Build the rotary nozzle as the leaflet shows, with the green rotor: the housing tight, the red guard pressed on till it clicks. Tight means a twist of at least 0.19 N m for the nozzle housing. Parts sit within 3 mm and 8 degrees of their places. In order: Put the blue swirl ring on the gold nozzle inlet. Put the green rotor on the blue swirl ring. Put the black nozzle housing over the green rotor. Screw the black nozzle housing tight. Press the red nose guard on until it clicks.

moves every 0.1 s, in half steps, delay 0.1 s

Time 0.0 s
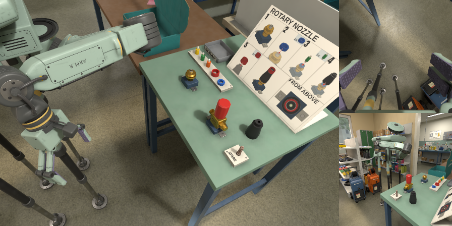C553 R443641320527595483469491405120e485595399

hold
B501498502
B502492508
B504485516
B507477523
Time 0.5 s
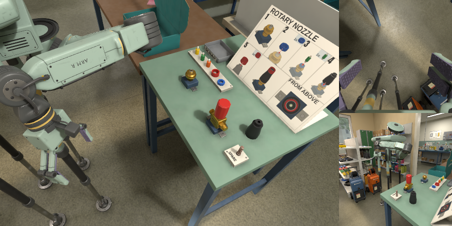C553 R447641320527595483471491405120e487595400

B509470530
B510465535
B512462539
B513460541
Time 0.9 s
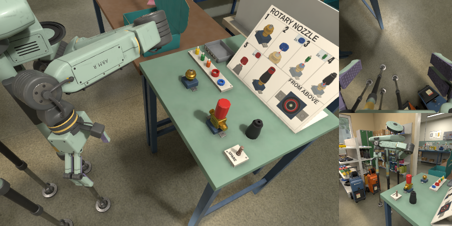C553 R463641320529595486481491402120e495595403

B513460541
B511462538
B510466535
B509470530
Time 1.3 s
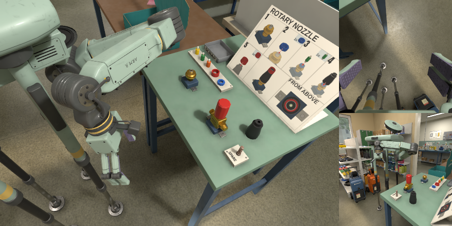C553 R482641321530595489492491401120e504595407

B508476525
B505483518
B502491510
hold
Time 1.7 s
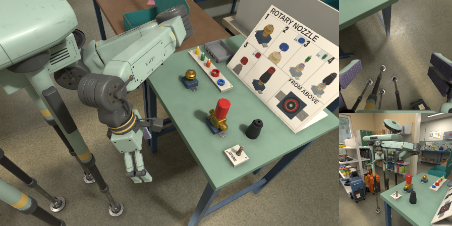C553 R491641323530595491497491400120e509595410

hold
hold
hold
hold
R509498513500496500460
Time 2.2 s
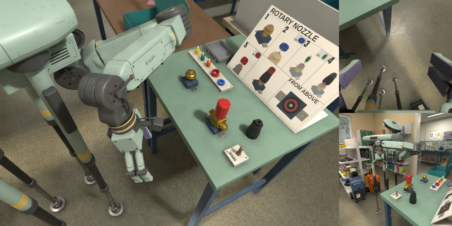C553 R491641323530595491497491400120e509595410

R522494531501490501460
R539488553501482504460
R553484571500476506460e486514574
R563482586500472506460e481518587
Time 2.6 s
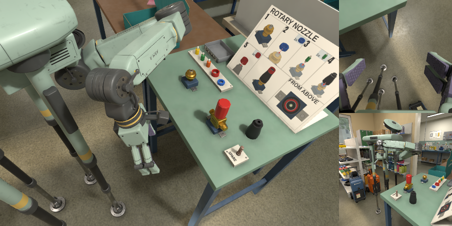C553 R496639331529595494507492401102e507596421

R566480592503470506460e472508586
R567480593503468506460e454482589
R567480593501468507466e449480583
R566480592500468506500e456496571
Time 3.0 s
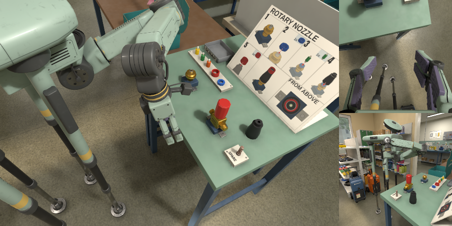C553 R508636347526597499525493404070e501597435

R567480593500468506500e464508562
R566482592500468506500e467510553
R566484592500466506500e458490546
R567486593500464506500e451474541
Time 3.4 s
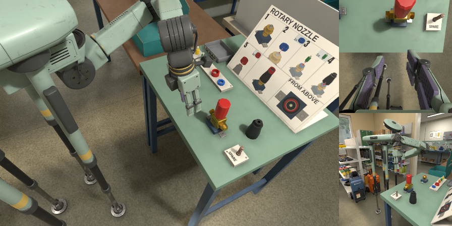C553 R524631369520598504549494413045e491597452

R568484595500464506500
R568486595498464507500
R568490595497462505500
R564494587497462505500
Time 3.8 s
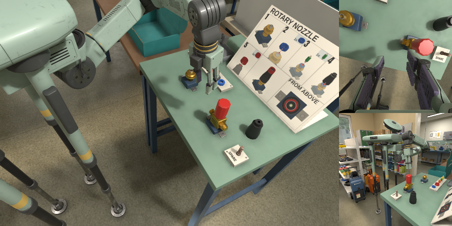C553 R538628389513599507571496429045e484595458

R563496586497462505500
R561502580497462505500e500510506
R559508581496460504500e504516504
R554516572496462504500
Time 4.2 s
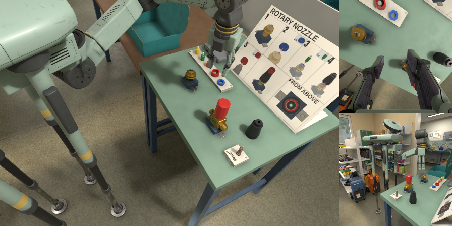C553 R551628406506600506588498452045e483596459

R551524569497462503500
R546534561496462501500
R542548553494462503500
R533564543494464503500
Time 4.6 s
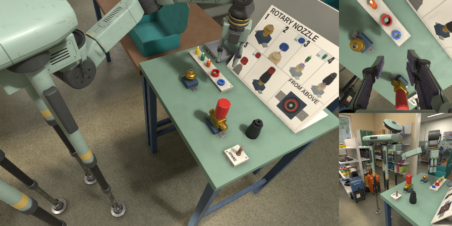C553 R561634421502600504598499478045e484600460

R524572530496468501500
R513560515497478500500
R505542506497488500500
R500520500499494499500
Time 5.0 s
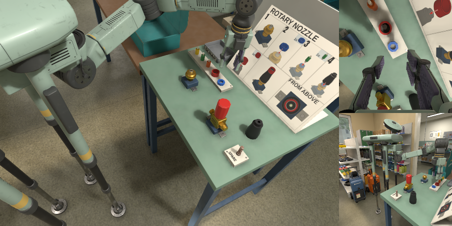C553 R565646426500600500600500498045e485606462

hold
hold
hold
R497514500
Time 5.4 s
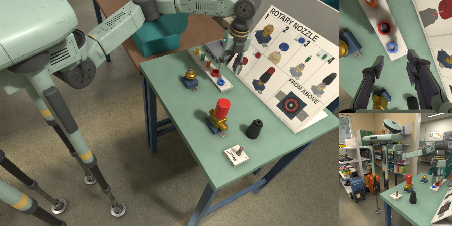C553 R565648426500600500600500500045e485606462

R494530503
R491546505
R491552505
R494548503
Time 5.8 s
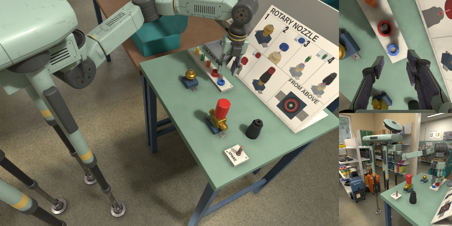C553 R564655427500600500600500499045e483610465

R496536501500502500500
R497518500
R500506500
hold
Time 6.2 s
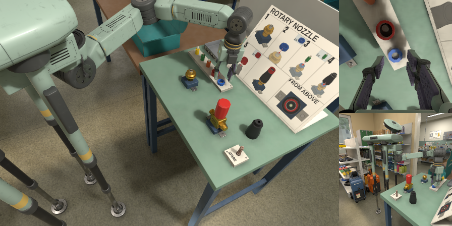C553 R563661427500600500600500499045e482613466

hold
R500512500
R500524500
R499530501
R499528501500500500481
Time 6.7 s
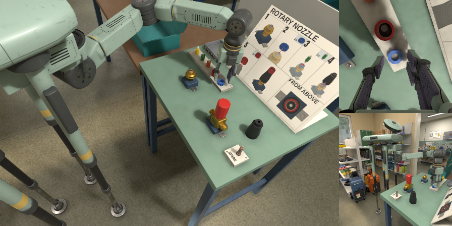C553 R563664427500600500600500499045e482615466

R500518500
hold
hold
R500500500
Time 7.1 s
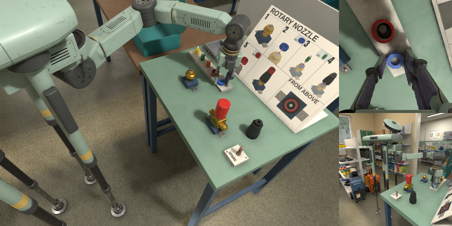C553 R563668427500600500600500499031e482616467

hold
hold
R500500500500500500495
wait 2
R500484500e501500499
R497468500
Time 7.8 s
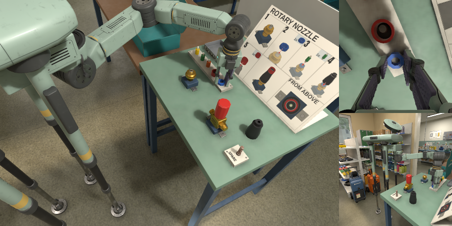C553 R563667427500600500600500499030e482616467

R483454502500504500500
R463448504500510500500
R439448504499514501500
R423454504499516501500e442462531
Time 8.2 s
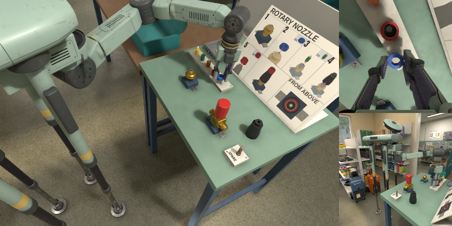C553 R558658427501600500600499494030e477611470

R413462505500516503500e427452533
R408468505500516503500e426462531
R413476505500516503500e435484529
R423484504499516501500e443500527
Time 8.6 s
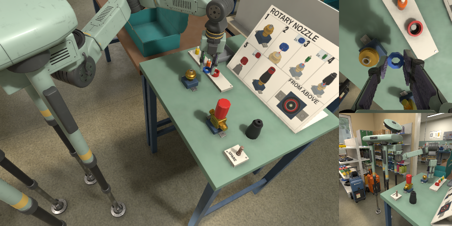C553 R540650428501600500598499483030e463604476

R443496502499514501500
R464506502500510503500
R484508501500506503500
R496504501
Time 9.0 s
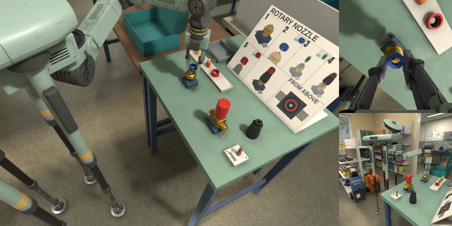C553 R530649429501600500597499475030e457605479

hold
hold
hold
R499504499
R499508499
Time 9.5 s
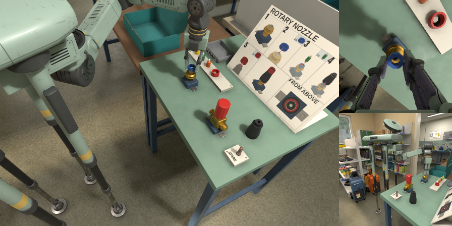C553 R530650429500600500596500474030e456605479

R499510499
R500510500
R500512500
R500510500
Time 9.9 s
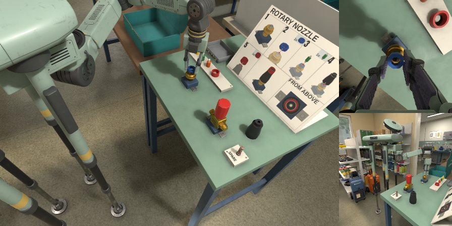C553 R529652429500600500596500474030e456606480

R500510500
R500510500
R500510500
R500508500
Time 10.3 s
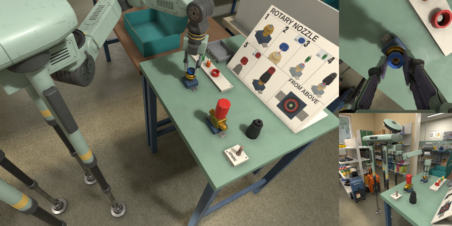C553 R529654429500600500596500474030e456607480

R500506500
hold
hold
R500500500
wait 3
R500500500500500500513
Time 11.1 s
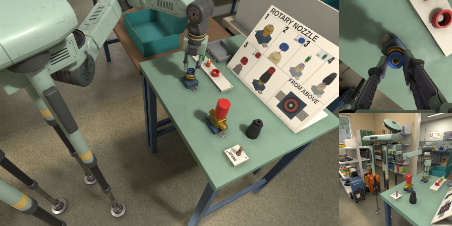C553 R529654429500600500596500474030e456607480

hold
hold
hold
R500496500
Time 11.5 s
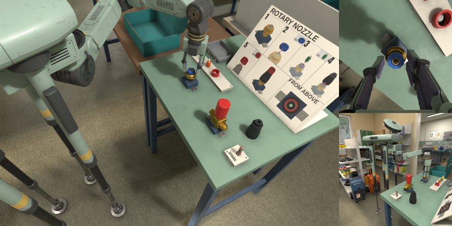C553 R529654429500600500596500474044e456607480

R500486500503502500500
R501478504509506498500
R502474511516512494500
R506478522522516491500
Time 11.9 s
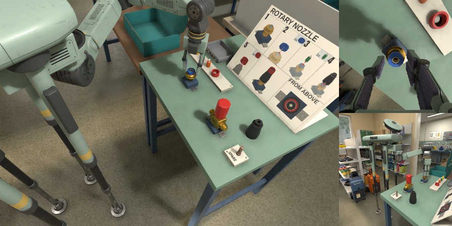C553 R530651430502600506595500470044e456604479

R508484530526518490500
R511488536530522489488
R512492540532522488500
R513496545531522486500
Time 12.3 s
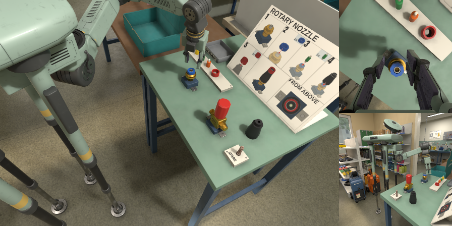C553 R532648437512596525590500456038e454599478

R513502545528522483500
R515504543528522483500
R515504543527522482500
R515506543527522482500
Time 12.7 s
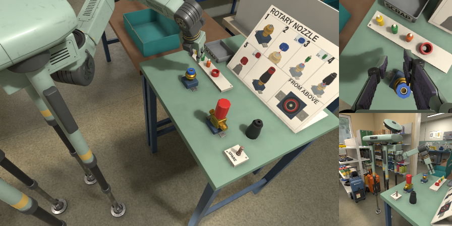C553 R535649446528587540582500442032e448597479

R515510543527522479500
R515512543525522477500
R516514542523524477500
R515518538523522477500
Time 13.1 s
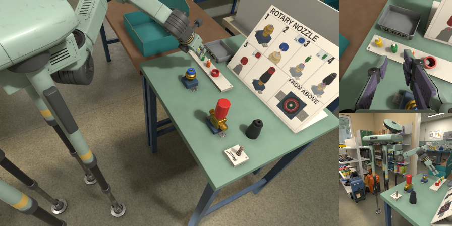C553 R538651455548573548571500430032e438600482

R515522532521520479500
R514522525517518480500
R509518516511514485500
R504514507508510491500
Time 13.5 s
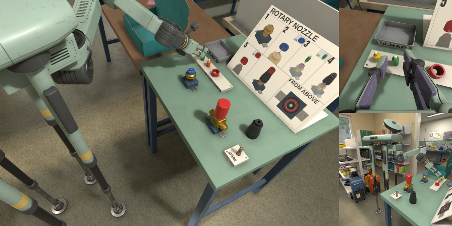C553 R541655461563560550562500421032e431605485

hold
hold
hold
R505510503
R512522508499500499500
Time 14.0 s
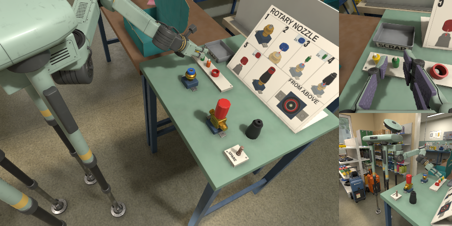C553 R541656461565558549560500420032e430607485

R519532512
R519534515
R516528512
R512522508500500500481
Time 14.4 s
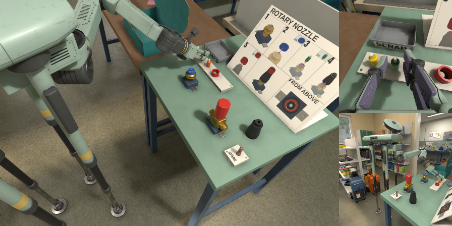C553 R544663464565558549560500420032e433612486

R508510506
R503504503
hold
hold
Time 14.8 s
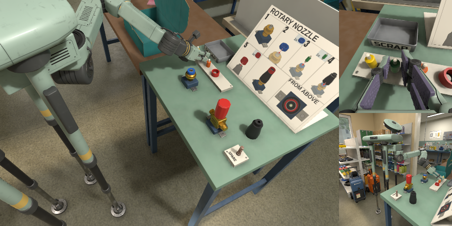C553 R546665465566557549560500420018e433613486

hold
R500500500500500500494
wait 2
R500482500
R499462499500498500500
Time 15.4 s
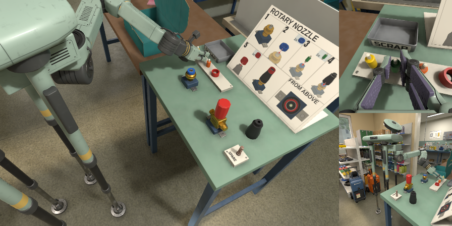C553 R546664465565557549560500420018e433612486

R491448484500492500500
R484442464501486499500e531458486
R472446436500480500500e555452480
R462450416500476500500
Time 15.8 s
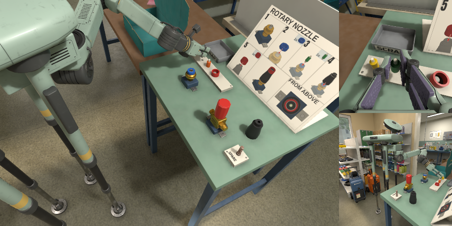C553 R543653460562557554565499424018e438605484

R457458404500474500500
R455464401501472501500
R457472404501472501500
R461480411500474500500e600454438
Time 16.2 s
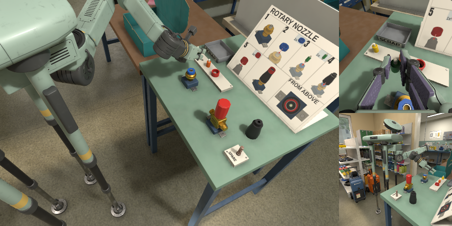C553 R534645440552557564578499437018e458597476

R470494433500478500500e573446438
R481504461501482501500e549464453
R491506484e528490478
Re510498494
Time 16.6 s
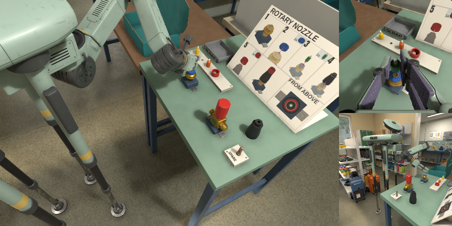C553 R529644429543557570585500448018e468590467

hold
hold
hold
R501504499
R501508499
